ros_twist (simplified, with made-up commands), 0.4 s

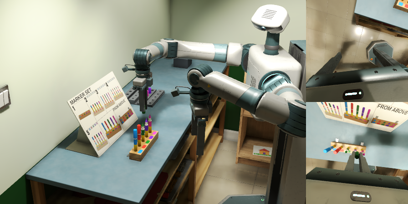R 634 -22 990, -1 0 -100, -40 -92 1, 16. L 445 453 1082, 0 0 -100, 0 -100 0, 128. Base. Camera 655 1699 1836, -3 -90 -43, -100 4 0

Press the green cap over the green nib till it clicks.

right_twist: {linear: {x: 0.011, y: 0.093, z: -0.041}, angular: {x: 0.00, y: 0.00, z: 0.00}}
right_gripper: {position: 0.000}
left_twist: {linear: {x: 0.000, y: 0.001, z: 0.000}, angular: {x: 0.00, y: 0.00, z: 0.00}}
left_gripper: {position: 0.128}
cmd_vel: {linear: {x: 0.000, y: 0.000}, angular: {z: 0.000}}
